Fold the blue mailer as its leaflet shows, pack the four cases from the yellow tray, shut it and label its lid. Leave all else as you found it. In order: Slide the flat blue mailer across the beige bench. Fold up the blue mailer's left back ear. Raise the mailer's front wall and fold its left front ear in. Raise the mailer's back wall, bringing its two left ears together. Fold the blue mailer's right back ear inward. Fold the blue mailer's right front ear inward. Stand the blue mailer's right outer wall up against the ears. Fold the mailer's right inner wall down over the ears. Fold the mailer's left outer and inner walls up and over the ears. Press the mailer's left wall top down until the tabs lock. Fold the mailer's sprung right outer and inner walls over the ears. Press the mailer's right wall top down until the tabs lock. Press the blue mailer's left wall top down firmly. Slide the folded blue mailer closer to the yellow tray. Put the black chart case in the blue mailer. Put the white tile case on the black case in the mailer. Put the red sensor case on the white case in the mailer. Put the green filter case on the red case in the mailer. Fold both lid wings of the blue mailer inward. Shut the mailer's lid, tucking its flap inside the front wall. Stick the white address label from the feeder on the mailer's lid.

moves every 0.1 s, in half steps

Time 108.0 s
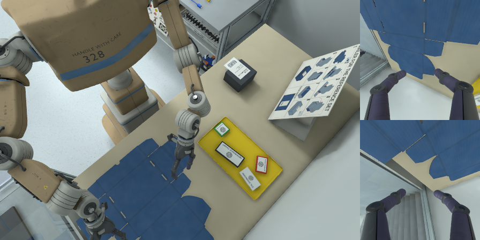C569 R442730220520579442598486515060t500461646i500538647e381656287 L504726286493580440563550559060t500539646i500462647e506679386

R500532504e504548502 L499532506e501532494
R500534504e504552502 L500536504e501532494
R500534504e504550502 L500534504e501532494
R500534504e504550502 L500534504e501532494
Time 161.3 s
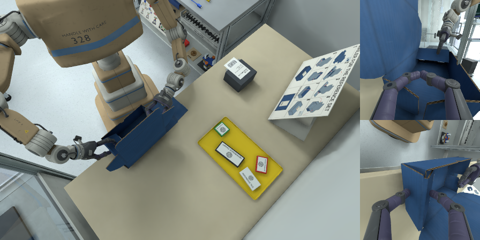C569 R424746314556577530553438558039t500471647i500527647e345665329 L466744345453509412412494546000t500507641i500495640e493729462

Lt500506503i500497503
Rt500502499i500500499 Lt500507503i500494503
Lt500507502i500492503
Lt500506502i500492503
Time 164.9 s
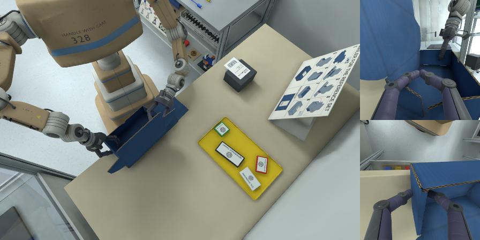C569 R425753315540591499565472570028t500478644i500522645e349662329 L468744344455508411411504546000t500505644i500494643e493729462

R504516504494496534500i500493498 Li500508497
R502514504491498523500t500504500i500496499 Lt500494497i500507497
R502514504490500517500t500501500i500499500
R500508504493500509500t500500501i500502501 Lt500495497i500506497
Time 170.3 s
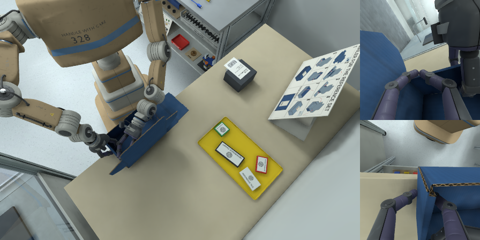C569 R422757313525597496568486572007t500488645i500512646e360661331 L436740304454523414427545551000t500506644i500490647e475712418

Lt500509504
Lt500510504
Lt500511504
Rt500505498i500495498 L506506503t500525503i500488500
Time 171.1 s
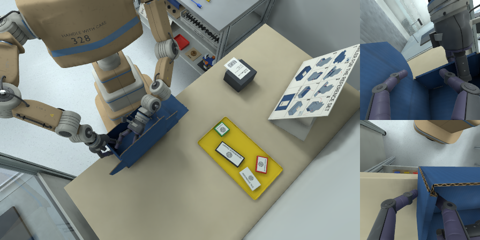C569 R423758313525597496568486572005t500489645i500511646e360661331 L440735308450527417436553556068t500550645i500465647e484712421

L530474572484552446500t500497500
L526490572485558440500t500483503
L524494569485558438500t500483503
L524494569483558438500t500490502
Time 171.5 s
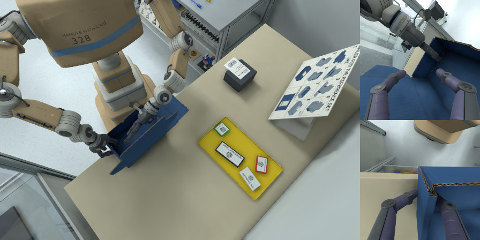C569 R423757313525597496568486572005t500489645i500511646e360661331 L445732325436546439497578562062t500541646i500462647e501702422

L524492569483560438500
L522492569485560438500
L522494569485558436500
L520494569487558438500
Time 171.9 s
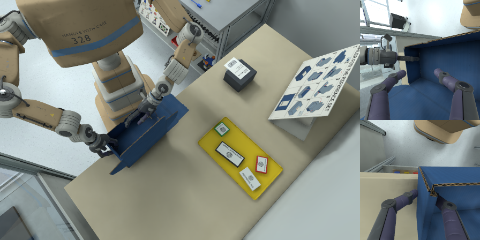C569 R423757313524597496568486572005t500489645i500511646e360661331 L450732340441570459557572540060t500539646i500462647e509688420

L520494571485558438500
L520494571485558438500
L518494571485558436500e508420487
L522502573487554440500e509412491
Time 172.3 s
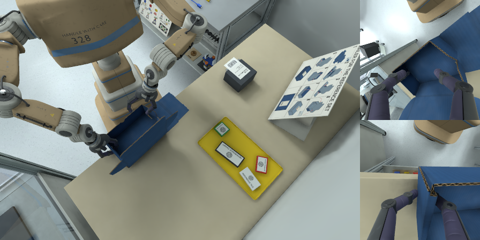C569 R423757313524597496568486572005t500489645i500511646e360661331 L455732355464588470593538500060t500539646i500462647e512674418

L527514580486552444500e510422499
L527546566493536461500e507472505
L519582541498516482500e503530506
L507574511502518496500e498540502
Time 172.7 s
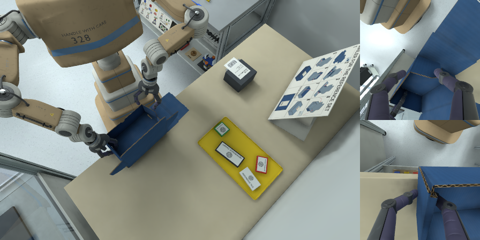C569 R423757313525597496568486572005t500489645i500511646e360661331 L460742366479594471597515479060t500539646i500462647e515667419

L497538492506534499500
L479506473504526498500
L460498461498500500500
L447498457494464499500
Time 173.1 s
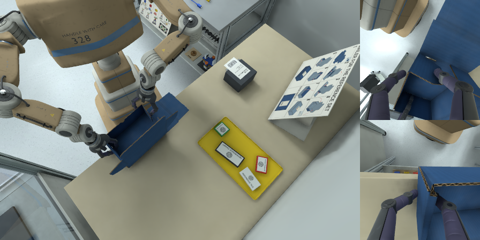C569 R423757313524597496568486572005t500489645i500511646e360661331 L454748359477594475594515470060t500539646i500462647e509670414

L435496456492432499500
L436496464492420499500
L444498477496422504500
L457498489497432506500t500499499e431494470
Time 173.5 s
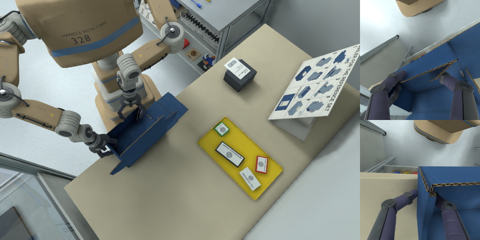C569 R422757313524597496568486572005t500489645i500511646e360661331 L442748352493593464596516525061t500539646i500462647e492673405

L472498497498450504500e446478478
L488496501498472502500e469484488
Le490496497
L500498502
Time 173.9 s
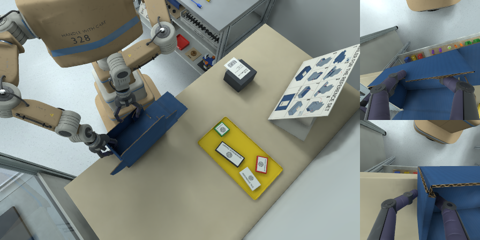C569 R422757313525597496568486572005t500489645i500511646e360661331 L439748351499593463589517541060t500539646i500462647e485669402

L500498502t500499500i500500499
Li500501499
Rt500503499i500496499 L511486507500524496500i500505500
Rt500499500i500501500 L531472514501562490500t500500501
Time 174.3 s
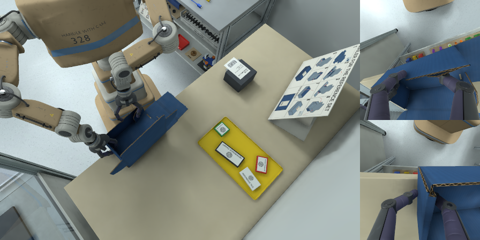C569 R422757313525597496568486572006t500489645i500511646e360661331 L441746352496593463595515528058t500539646i500464646e487669402

Rt500497500i500502500 L544450523496556496500
Rt500495500i500504500 L547424532491520509500t500494500i500508499
Rt500492500i500507500 L551438544482490530500t500481496i500524493
Ri500507500 L556486557474472549500t500470491i500538485e645562622
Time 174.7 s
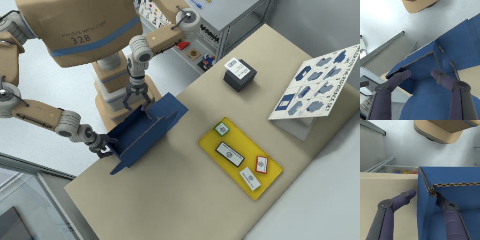C569 R422758313525597496568486572018t500482645i500517646e360661331 L451735359480587454594529515029t500526644i500481643e507664412

R500496504t500495501 L562516570466464562500t500472491i500533486e648604681
R499494506498502502500 L562524574464462566500t500511503i500481506
L564524574464462564500
R498496504498502502500 L566522572462460564500t500518505
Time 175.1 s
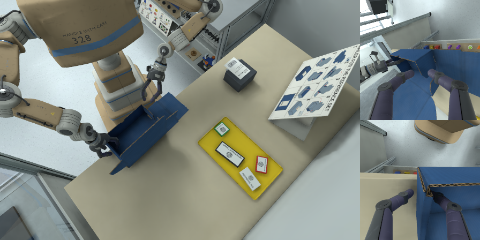C569 R423757314524597495569487572025t500479646i500520646e360661331 L462739372463562431569569525028t500525645i500480645e531687456

L568524568460458564500
L571526567460458562500t500501500
L574536571461460558500t500501500
L575546579466464550500
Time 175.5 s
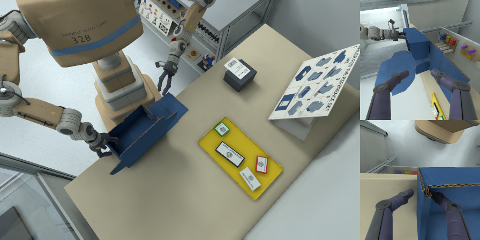C569 R422757314523597494569488571025t500478646i500520646e360661331 L477744386468523408523596516045t500531646i500469647e526696488

L571560581476476535500
L565570578486488516500e472534519
L546556556
L517526526
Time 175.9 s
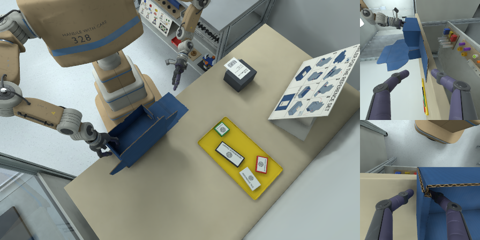C569 R423757314523597494569488571025t500478646i500520646e360661331 L492757401476508403507600506046t500532646i500469647e520702494

hold
hold
hold
hold
hold
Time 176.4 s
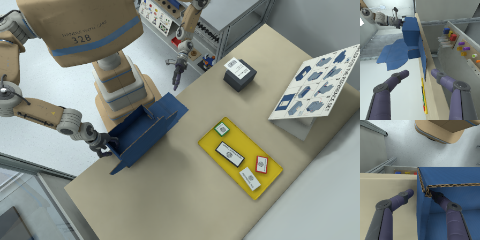C569 R423757314523597494569488571025t500478646i500520646e360661331 L492758402476507403506600506046t500532646i500469647e520703494

L496498498
hold
L498498500
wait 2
R491460509475500493500
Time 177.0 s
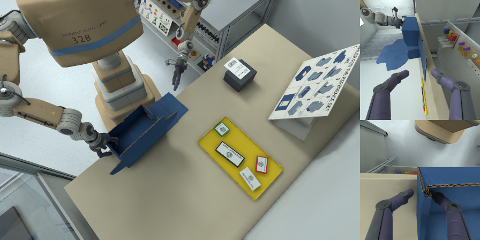C569 R423757314523597494569488571025t500478646i500520646e360661331 L492758401476507403506600506046t500532646i500469647e520703494

R486418516453502486500e456440495
R484390520463502488500
R490390517488500497500
R529432507514498500500
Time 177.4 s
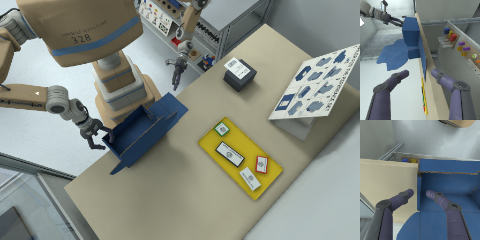C569 R420739317530591472569500572025t500478646i500520646e352647331 L492758401476507403506600506046t500532646i500469647e520703494

R572476502532498500500
R591496501538498500500
R588504502534498500500 L500506500
R573540509520498498500 L500552498
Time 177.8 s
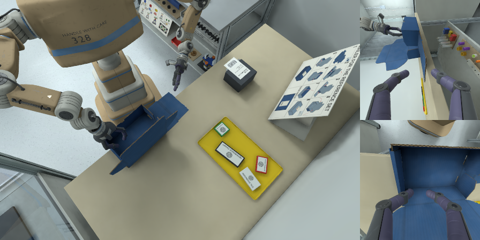C569 R439735318530595496568482571025t500478646i500520646e367650335 L492759401476508403506600506046t500532646i500469647e519704493

R553582514 L499596488
R529596511 L483582458
R509584507 L469534436
R500568504 L476482451502502500500
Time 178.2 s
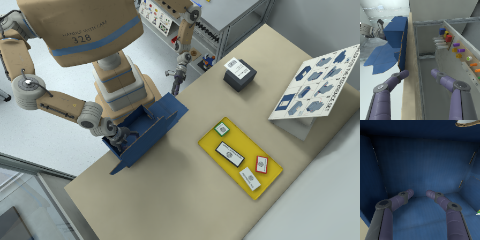C569 R447753320530595500567479571025t500478646i500520646e378664339 L489774393476506403506600505046t500532646i500469647e509718485

R496546502 L488440480502506500500
R496522502e507512505 L486420486502510500500
L479420477502514500500
Rt500496502 L468426464502518500500
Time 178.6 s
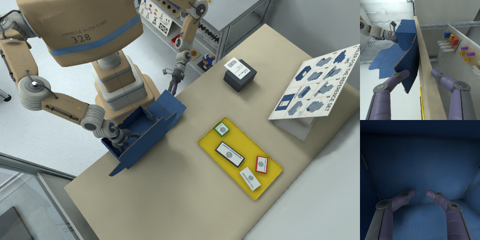C569 R447758320530595498568480571022t500482644i500520646e379666339 L486762389471508405506600506046t500532646i500469647e519708485

R498510504t500495502 L459434455500518500500e532468470
Rt500494503 L454448448500518500500
Rt500493503 L452460444502520502500
R497510506 L457474441502520502500
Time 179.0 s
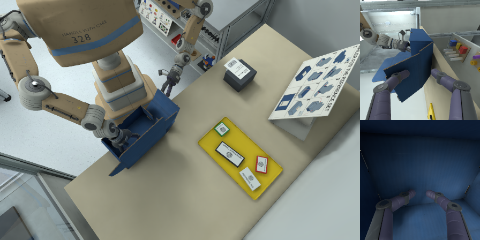C569 R447758320530595498568480571022t500482644i500520646e379666340 L476749377457508410506600506046t500532646i500470646e523704477

Rt500492504 L465484437502520500500
Rt500491504 L471490440502516500500
L475492443504514498500
Rt500490504 L475492455516508486500
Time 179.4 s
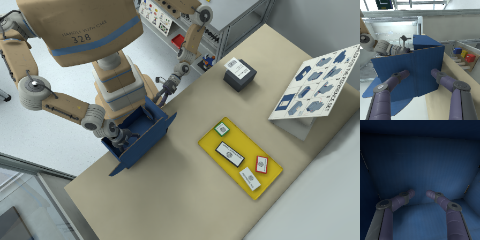C569 R447758320530595498568480571023t500481645i500520646e379666340 L469747364446509416506600507046t500532646i500469646e522705465

L474492467527500473500i500499501
Rt500490504 L476494479536498464500
Rt500489503 L479496487543498459500e523440444
L479500487546498455500e512436419
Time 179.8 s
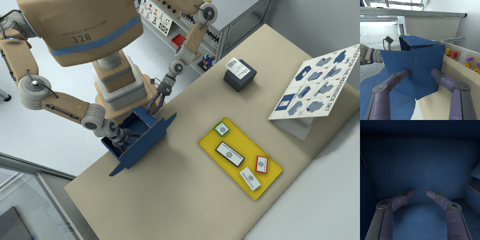C569 R447758320530595498568480571024t500480646i500520646e379666340 L466746359451536421525593527047t500532646i500468646e527695456

Rt500490503 L480504486543498457500
L491502491528498469500
Rt500489504 L498500498i500505500
Rt500488504 L500502502504500496500i500505500
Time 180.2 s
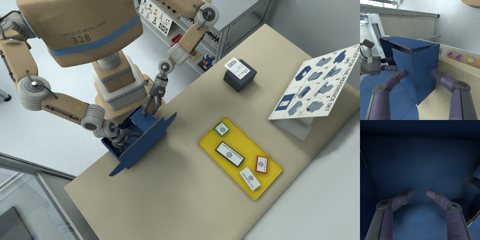C569 R447758320530595498568480571023t500481645i500520646e379666340 L464747357464564432546575547050t500532646i500465647e527687444

Rt500487504 Li500506499
Li500507499
Rt500487503 Li500508499
hold
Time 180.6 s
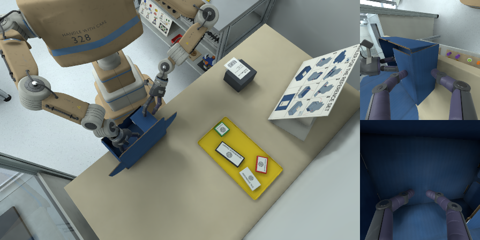C569 R447758320530595498568480571024t500480646i500520646e379666340 L464747357465565433546575547049t500532646i500466647e527687443

Li500508499
Rt500487503 L494502497506500497500t500495500i500502499
L487506488518498486500i500501500
L484510484527498475500t500495500
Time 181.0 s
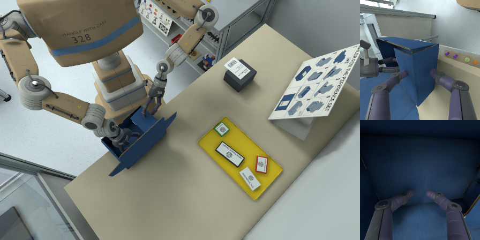C569 R447758321530595498568480571025t500478645i500520646e379666340 L463747356467570436549570551046t500528646i500466646e525685439

L486512486532498470500t500497499i500509499
L491514493532498470500t500497499i500511499
Rt500488504 L492518497532498470500
L494520497532498472500i500505500
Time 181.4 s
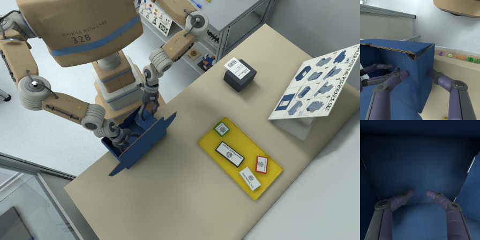C569 R447758321530595498568480571025t500479645i500520646e379666340 L462750354485587453562545564037t500525645i500471646e514676420

L494520499529500475500t500498500
Rt500488504 L494520501527500477500t500495499i500506499
L496518502523498479500t500495499i500508499
L496516502518498482500t500494499i500510499e436484462
